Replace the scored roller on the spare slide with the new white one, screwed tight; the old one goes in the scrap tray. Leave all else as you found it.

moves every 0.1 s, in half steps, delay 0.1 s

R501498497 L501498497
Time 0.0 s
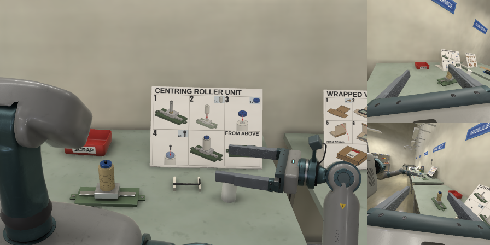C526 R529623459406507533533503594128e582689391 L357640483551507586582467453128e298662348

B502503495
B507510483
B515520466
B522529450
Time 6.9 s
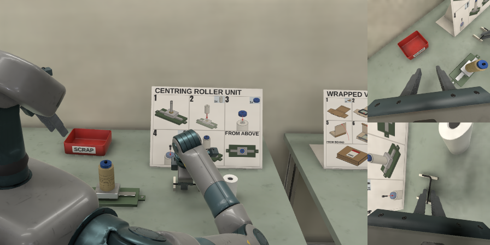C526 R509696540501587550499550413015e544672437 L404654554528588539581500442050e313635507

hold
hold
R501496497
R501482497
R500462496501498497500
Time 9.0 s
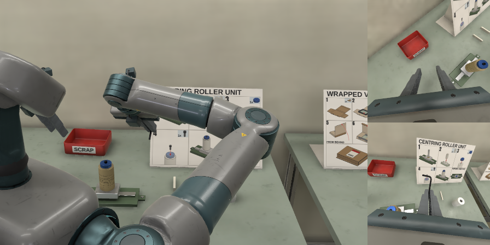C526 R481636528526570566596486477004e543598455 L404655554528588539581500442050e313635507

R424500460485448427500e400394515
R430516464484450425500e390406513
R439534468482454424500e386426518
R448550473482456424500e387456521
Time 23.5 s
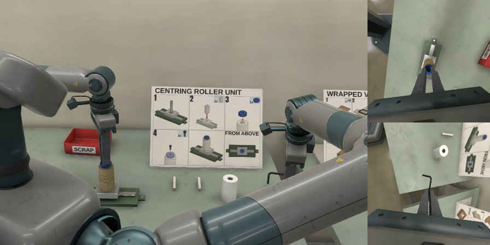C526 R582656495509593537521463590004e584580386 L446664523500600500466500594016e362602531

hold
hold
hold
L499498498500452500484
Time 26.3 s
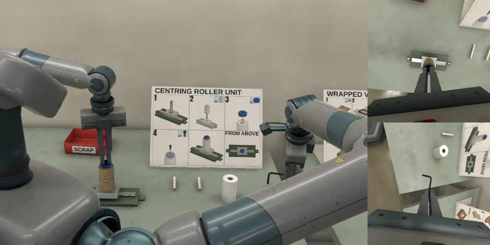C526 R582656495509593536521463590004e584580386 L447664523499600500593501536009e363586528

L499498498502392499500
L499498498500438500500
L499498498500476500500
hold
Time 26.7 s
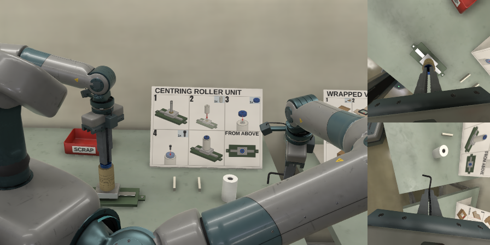C526 R582656495508593536521463590004e584580386 L447664523499600500558500581009e363583527

hold
hold
L499498498500548500510
L499498498500594500507
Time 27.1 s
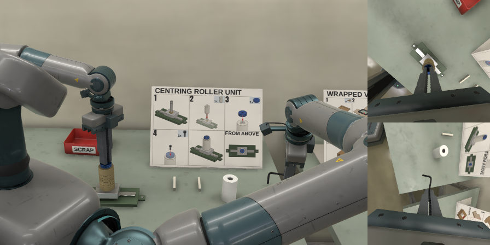C526 R582656495508593536521463590004e584580386 L447664523499600500558500582012e363582527

L499498498500632500500e499522507
L497500499500644500500
L497498499500648500500
L498500496498648501500e499522507
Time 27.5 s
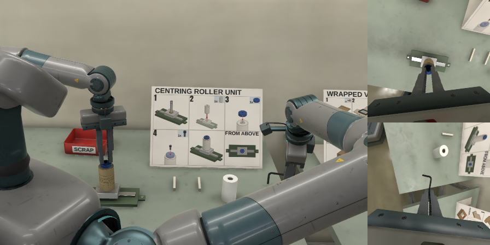C526 R582657495508593536521463590004e584580386 L447664523500600501597500523016e363585528

L499498498498648501500
L499500498500648500500
L499500498500648500500e501522506
L497500499500648500500
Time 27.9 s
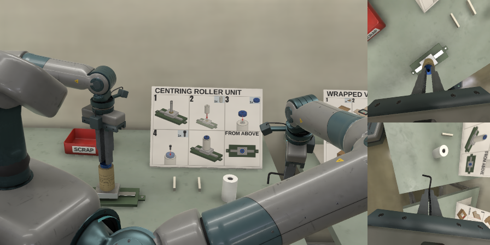C526 R582656495508593537521463590004e584580386 L447664523500600500581500442016e362589529

L497498499500646500500
L497498499500646500500e503522505
L499498498500648500500
L499500498500648500500e505516504
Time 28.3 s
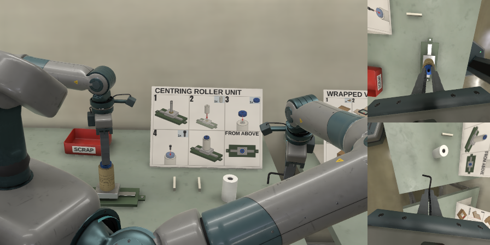C526 R582656495508593536521463590004e584580386 L447664523500600501510501400016e362593530

L499498498498648501500
L497498499498648501500
L497498499500648500500e506518504
L499500498500648500500
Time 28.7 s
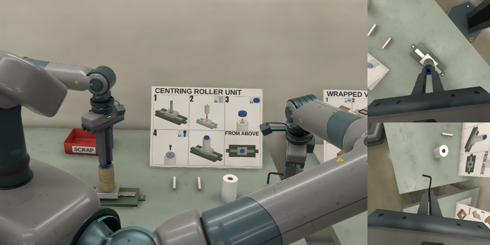C526 R582656495508593537521463590004e584580386 L447664523500600500431500428016e362595530

L499500498500648500500
L499500498500648500500e506516504
L497498499500648500500
L499498498500646500500
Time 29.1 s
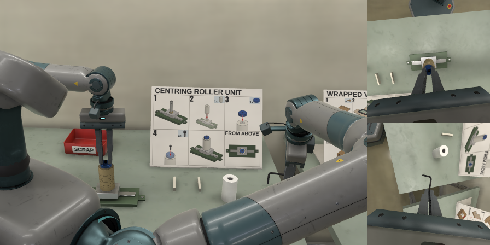C526 R582657495508593536521463590004e584580386 L447664523500600500400500505016e362599531

L498498496501646502500e505516504
L499500498501648502500
L499498498501646502500
L499500498500610500500e505510502
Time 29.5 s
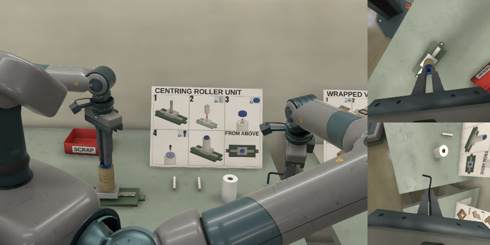C526 R582656495509593537521463590004e584580386 L447664523500600500438500578016e362601531

L499498498500562500500
L497498499
L497498499500506500500
hold
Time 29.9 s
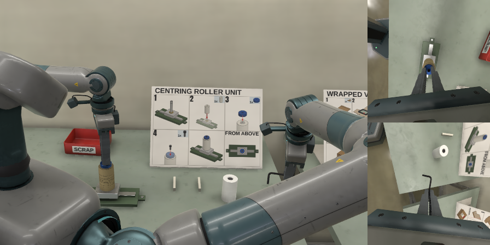C526 R582656495508593536521463590004e584580386 L447664523500600500471500596016e362602531

hold
L499498498
L499498498500482500484
L499498498500438500500
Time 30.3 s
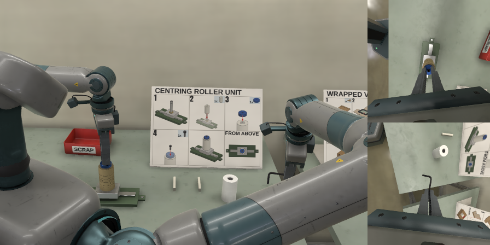C526 R582656495508593536521463590004e584580386 L447664523500600500471500596016e362602531

L499496498500394500500
L499496498502366499500e504484498
L499496498502356499500
L499496498502352499500
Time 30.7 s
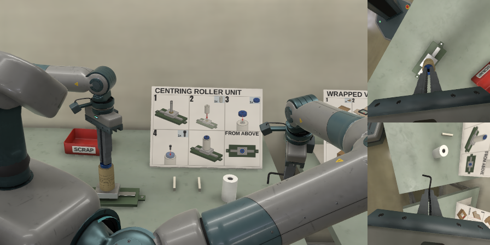C526 R582656495508593536521463590004e584580386 L447664523500600500423500564009e362601531

L499496498500352500500
L501496497500352500500e504484498
L501496497502352499500
L501496497502352499500
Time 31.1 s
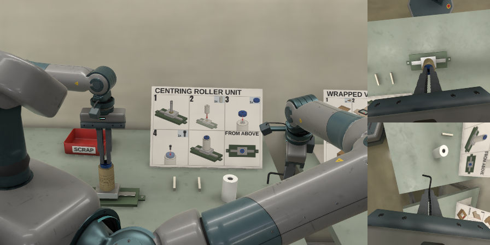C526 R582657495509593536521463590004e584580386 L447664523499600500401499484009e362599531

L501496497501352497500e501484497
L501496497501352497500
L501496497501352497500
L501496497501352497500e500482496
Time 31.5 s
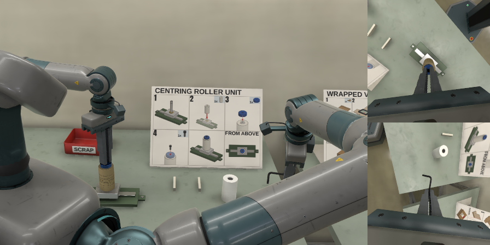C526 R582656495509593536521463590004e584580386 L447664523499600500447500415009e362595530

L501496497501354497500
L501496497502354499500
L501496497502352499500e504478495
R499498498 L501496497502352499500
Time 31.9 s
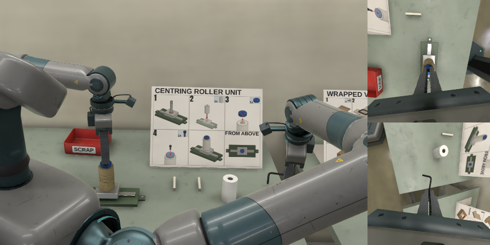C526 R582656495509593536521463590004e584580386 L447664523499600500529500404009e362593530

L501496497502352499500
L501496497502352499500
L501496497502352499500e504480495
L501496497502352499500
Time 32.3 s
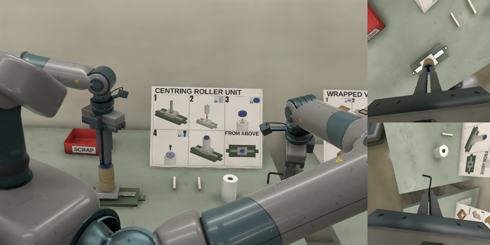C526 R582657495509593536521463590004e584580386 L447664523499600500591501459009e362589529

L501496497502352499500
L499496498502352499500e506476495
L499496498501354497500
L499496498501364497500
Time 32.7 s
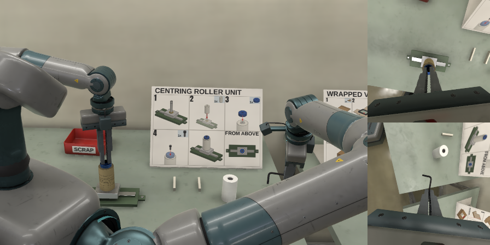C526 R582656495509593536521463590004e584580386 L447664523499600500591500542009e363586528

L499496498500404500500
hold
hold
hold
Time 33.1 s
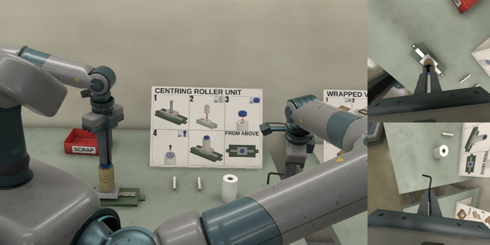C526 R582657495509593536521463590004e584580386 L447664523499600500558500582009e363583527

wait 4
L501494497
hold
hold
L501494497500546500510e501502502
L501494497500594500507
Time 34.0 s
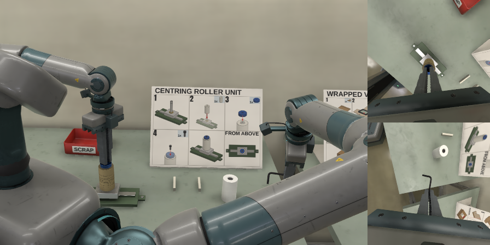C526 R582657495509593536521463590004e584580386 L447664523499600500557500582009e363583527

L499494498500632500500
L496500497500644500500e499526507
L497500499500648500500
L496500497498648501500
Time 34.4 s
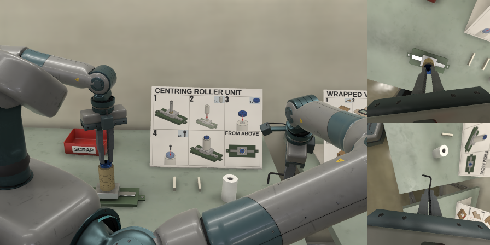C526 R582657495508593537521462590004e584580386 L447663523499600501594500534016e363585528

L499498498498648501500e499522507
L497500499500648500500
L499500498500648500500
L497500499500648500500e503520505
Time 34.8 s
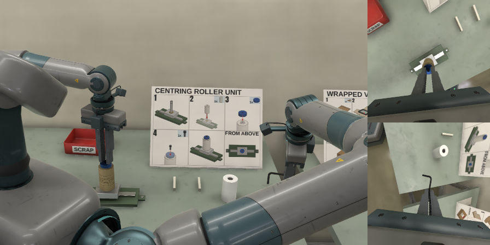C526 R582657495508593536521463590004e584580386 L447664523500600500587501451016e363589529

L499498498498648501500
L499498498500648500500
L499498498500648500500e503520505
L497500499500648500500
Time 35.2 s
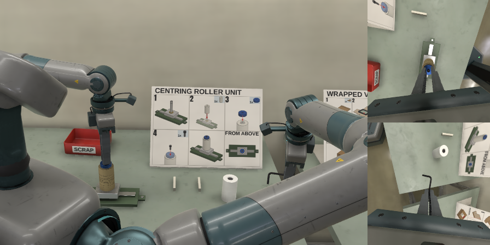C526 R582657495508593536521463590004e584580386 L447664523500600500520500402016e362592530

L497498499500648500500
L497500499498646501500e505518504
L499500498498646501500
L499498498500648500500
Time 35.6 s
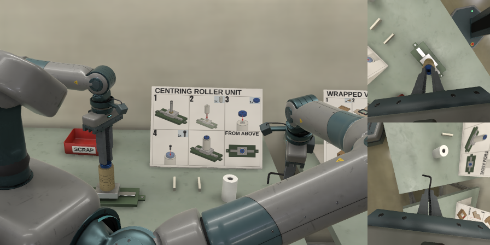C526 R582657495508593537521463590004e584580386 L447664523500600500439500421016e362596530

L499498498500648500500e506516504
L496498497500648500500
L499498498501648502500
L499498498500648500500e506516504
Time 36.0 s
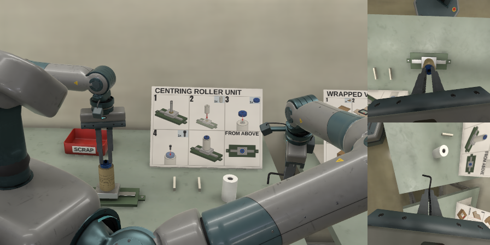C526 R582657495508593536521463590004e584580386 L447664523500600500400500494016e362598531

L499500498500648500500
L497500499500648500500
L497500499501644502500e506514504
L499498498501608502500
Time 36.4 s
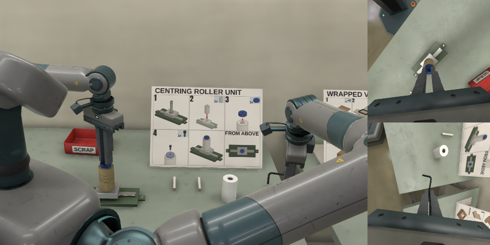C526 R582657495508593536521463590004e584580386 L447664523500600500430500571016e362601531

L499498498500562500500
L499498498500524500500
hold
hold
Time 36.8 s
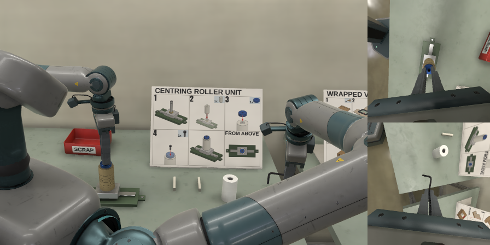C526 R582657495508593536521463590004e584580386 L447664523500600500471500596016e362602532

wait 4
L499500498
hold
hold
L497500499500452500484
L497500499500406500500
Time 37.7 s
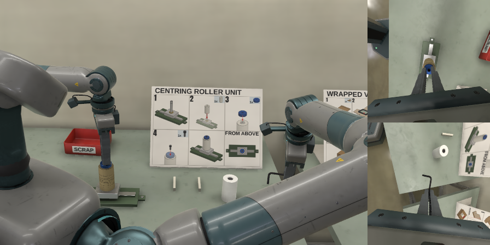C526 R582657495508593536521463590004e584580386 L447664523500600500471500596016e363602532

L497500499500368500500e499488498
L496500497500356500500
L498500496500352500500
L498500496502352499500e499486498
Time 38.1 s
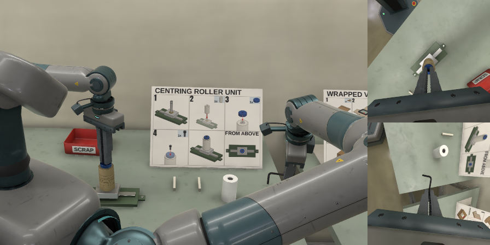C526 R582657495508593536521463590004e584580386 L447664524500600500415500552009e362600531

L498500496502352499500
L498500496502352499500
L498500496499352498500e501486497
L500500496499352498500
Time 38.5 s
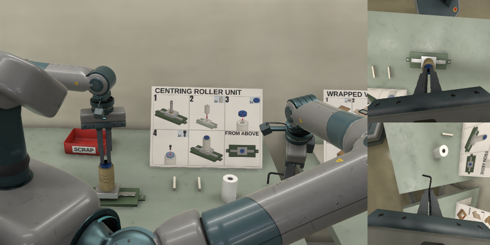C526 R582657495509593536521463590004e584580386 L447664524499600501405500470009e362598531

L500500496499352498500
L500500496499352498500e504488498
L501500497501354497500
L501500497501354497500e503482496
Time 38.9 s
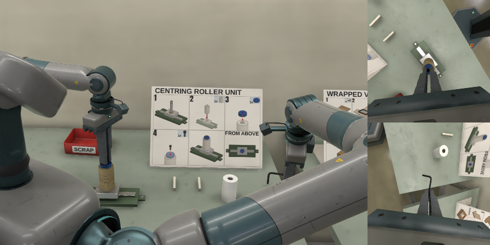C526 R582656495509593536521463590004e584580386 L446664523499600500461500408009e362595530

L501500497502352499500
L501500497502352499500
L501500497502352499500e503482496
L501500497501352497500
